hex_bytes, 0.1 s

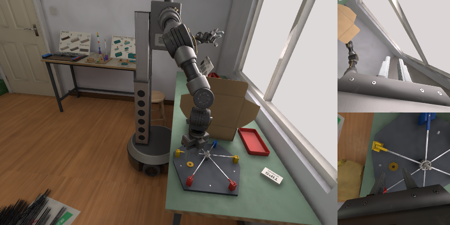R 148 562 558, 0 100 0, 87 0 50, 45. L 422 146 1464, 32 -27 -91, 52 -75 41, 22. Base. Camera 1395, 4 52 85, 100 -7 0

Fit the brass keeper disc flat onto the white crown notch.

8047FE83B800800800977800800800800800800CD0800800800
